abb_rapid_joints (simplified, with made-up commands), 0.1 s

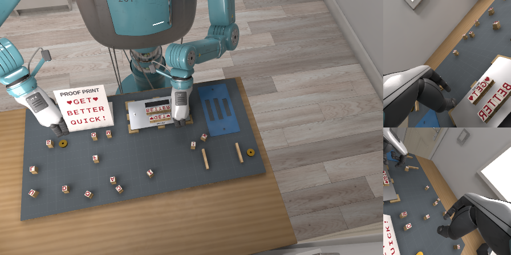R joints 38 54 -22 120 58 -80 15, 483 -271 184, 0 0 -100, 91 42 0, 10, tips 15 29 125, 15 64 125, 7 43 74. L joints 32 9 -42 112 3 -97 35, 466 57 73, -6 4 -100, -99 14 6, 10, tips 15 -29 124, 16 -65 126, 7 -43 69. Torso joints 295. Base. Camera 868 -30 876, -41 14 -90, 22 97 5
T_ROB_R: MoveAbsJ [38.1,53.9,-21.7,120.3,58.4,-80.1,14.9], v10, fine, tool0;
T_ROB_R: g_MoveTo 10.2;
T_ROB_R: Set_thumb [15.4,28.7,124.8];
T_ROB_R: Set_index [15.1,64.4,125.4];
T_ROB_R: Set_middle [6.6,43.4,74.2];
T_ROB_L: MoveAbsJ [32.1,8.8,-41.5,111.7,2.9,-96.9,35.0], v10, fine, tool0;
T_ROB_L: g_MoveTo 10.3;
T_ROB_L: Set_thumb [15.2,-29.0,124.4];
T_ROB_L: Set_index [15.5,-65.4,125.9];
T_ROB_L: Set_middle [6.8,-43.3,69.4];
Set_torso [294.5];
Set_base [0.0,0.0,0.0];

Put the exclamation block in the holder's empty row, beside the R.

T_ROB_R: MoveAbsJ [38.1,54.0,-21.7,120.2,58.4,-80.1,14.9], v10, fine, tool0;
T_ROB_R: Set_thumb [15.7,29.2,124.3];
T_ROB_R: Set_index [15.0,64.2,125.4];
T_ROB_R: Set_middle [6.5,43.3,74.2];
T_ROB_L: MoveAbsJ [34.7,14.6,-33.0,104.1,20.8,-81.7,27.7], v400, fine, tool0;
T_ROB_L: g_MoveTo 9.7;
T_ROB_L: Set_thumb [15.2,-29.2,124.4];
T_ROB_L: Set_index [15.5,-65.0,125.9];
T_ROB_L: Set_middle [5.8,-42.8,72.5];
